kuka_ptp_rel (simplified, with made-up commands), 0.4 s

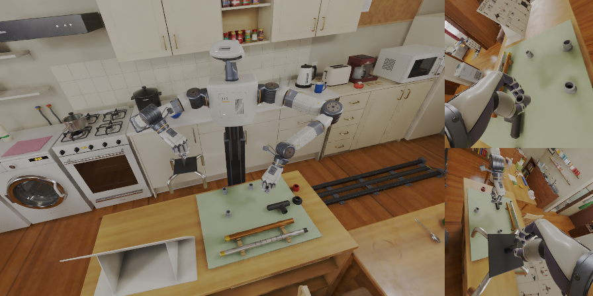R joints 64 64 -39 110 102 -82 -20, 485 -251 367, 2 3 -100, 45 89 3, 10, tips 13 37 126, 22 62 127, 3 61 127, -10 40 66, -21 39 59. L joints 78 56 -104 115 57 -37 26, 488 152 115, 0 0 -100, -69 72 1, 16, tips 15 -31 124, 23 -63 125, 6 -63 125, -10 -43 56, -22 -42 51. Torso joints 822. Base. Camera 1212 -19 927, -80 -5 -59, -1 100 -8

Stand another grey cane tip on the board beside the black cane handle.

R: PTP_REL {A1 0.09, A2 0.06, A3 0.05, A4 0.31, A5 0.01, A6 -0.02, A7 0.28}
R: GRIP(0.0)
L: PTP_REL {A1 -1.41, A2 -12.13, A3 -0.03, A4 -14.10, A5 2.84, A6 2.53, A7 -1.60}
L: GRIP(1.8)
